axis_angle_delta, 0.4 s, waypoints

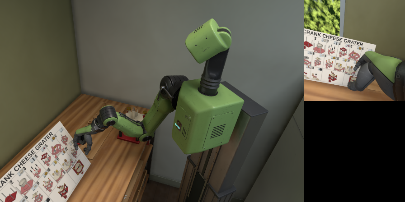R 463 -248 1091, 24 24 -94, 61 -79 -5, 26, tips 15 19 124, 15 75 125, 6 43 74, -10 40 66. Base. Camera 532 486 1849, -40 -73 -56, -90 43 9

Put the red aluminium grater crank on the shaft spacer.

position: -0.6 -11.1 -2.6; rotation: -0.02 0.11 -0.99 28.0; gripper: 2.6; thumb: 0.0 0.0 0.0; index: 0.0 -0.1 0.0; middle: 0.0 0.0 0.0; ring: 0.0 0.0 0.0
base: 0.0 0.0 0.0
